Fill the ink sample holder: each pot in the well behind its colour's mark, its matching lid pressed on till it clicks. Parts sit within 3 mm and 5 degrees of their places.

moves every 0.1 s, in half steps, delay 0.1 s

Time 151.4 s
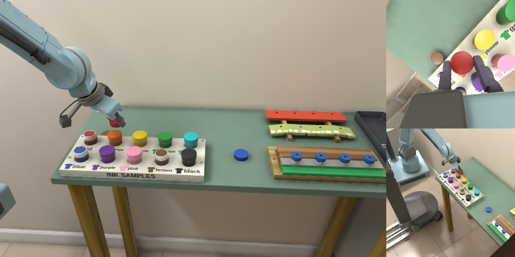C534 R442615421527590535579500439040e377511375

R426516492500484500500
R448518493500488500500
R470516497
R486512499
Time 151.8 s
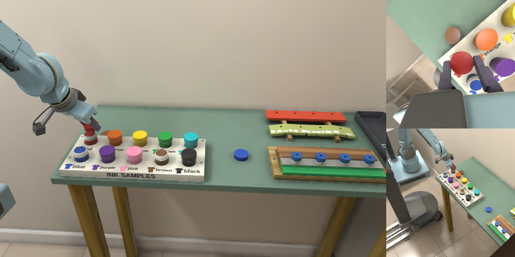C534 R426618420523590537586499448040e371509371

R496508499
R499504502502498501500
R502502501
R503502500500500500500
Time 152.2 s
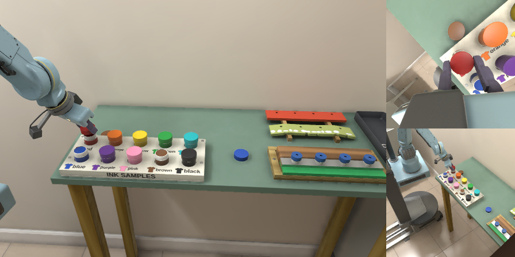C534 R424620420522590538586500449040e372509370

R500500500
hold
hold
hold
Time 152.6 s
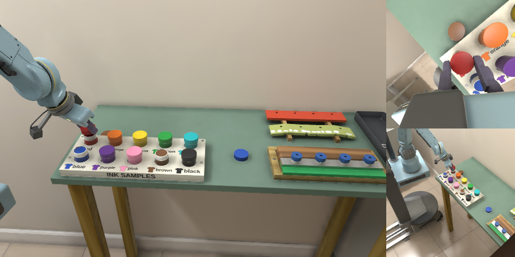C534 R424620420522590538586500449040e372509370

R500508500
R499514502
R500516503
R499516502
